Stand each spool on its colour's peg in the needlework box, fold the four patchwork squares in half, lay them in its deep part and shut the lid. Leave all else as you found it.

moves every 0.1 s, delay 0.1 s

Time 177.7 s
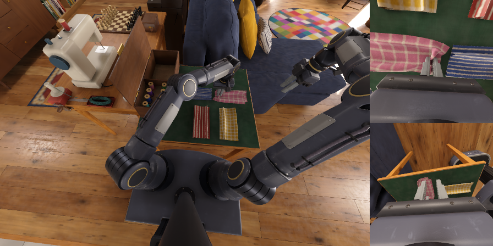C565 R626624353480598503483500402026e601551283 L560667377500600500400500509007e501593327 E506564

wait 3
L498500498500500500535
L499498498
L499497499
L501497499500500499500
hold
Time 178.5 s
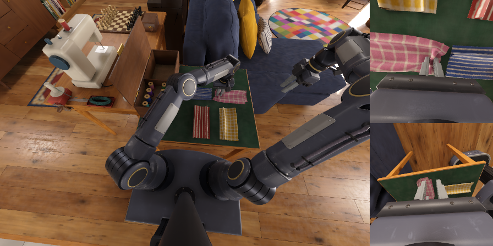C565 R626624353480598503483500402026e601551283 L560666377500600500400500509018e500592327 E506564

L501498499
hold
hold
hold
L499500499
L499501499
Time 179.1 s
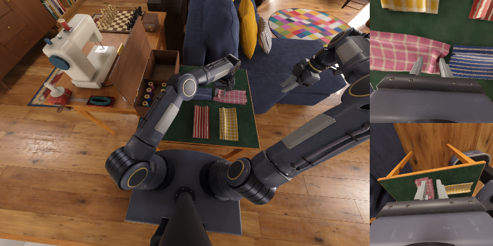C565 R626624353480598503483500402026e601551283 L560666377501600500400501509042e501592327 E506564

L499501499
L499501499
L499502499
L499502499
L499503499
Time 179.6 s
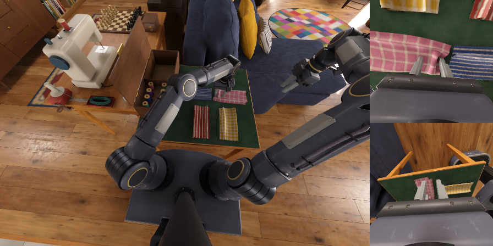C565 R626624353480598503483500402026e601551283 L561667377501600500400501509042e501593327 E506564

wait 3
L499502499500501500493
L500502499
L502502499
L503502498500500499504
L504502498500500499493
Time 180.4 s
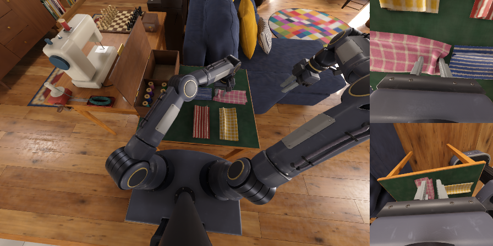C565 R626624353480598503483500402026e601551283 L561667377501600500400501509035e502594327 E506564

L505502498
L505502498
L505502497
L505502497500500500493
L504502497500500500493
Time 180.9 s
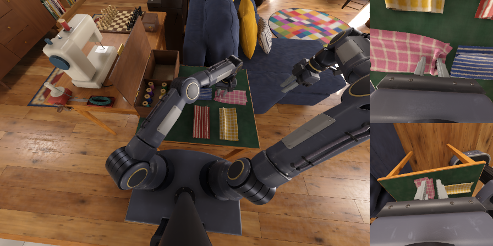C565 R626624353480598503483500402026e601551283 L564667377501600500400501509025e504596326 E506564

L503502498500500500493
L501502498500500499493
L500502498500500499493
L499502499500500500495
L499502499499500500496
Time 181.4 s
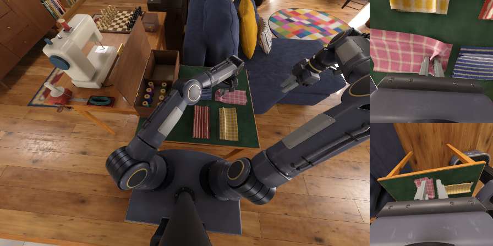C565 R626624353480598503483500402026e601551283 L565667376501600501400501509012e505597325 E506564

hold
L499503498500500500497
hold
hold
L499500499499500498540
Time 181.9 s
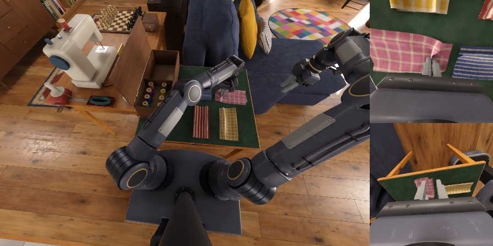C565 R626624353480598503483500402026e601551283 L565667377501600501400501509002e506597325 E506564

L499498499499500497540
L497496499499500497540
L496496499500500498533
L495497500500500498500
L494499500
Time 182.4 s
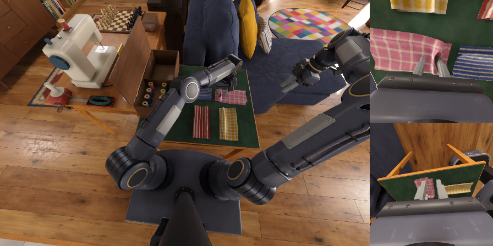C565 R626624353480598503483500402026e601551283 L564666377504600500400504509039e503595326 E506564

L493498500500500499500
L494498500
hold
hold
hold
